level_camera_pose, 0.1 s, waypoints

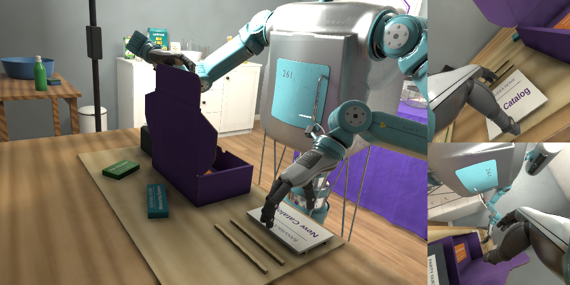R -88 159 913, 27 73 -63, 83 -51 -24, 70, tips 15 5 125, 21 89 126, 4 89 125. L 181 339 555, -3 100 -1, 83 3 56, 96, tips 15 18 120, 21 -111 121, 4 -113 122. Base. Camera 383, 3 34 94, 100 -8 0
R478540478527573437583449476070t500500500i500500500m500500500 L545585389497600499583503556096t500500500i500500500m500500500 B500500500

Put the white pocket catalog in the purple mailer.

R478540478527573437583449476071m500501500 L545592389i500499499
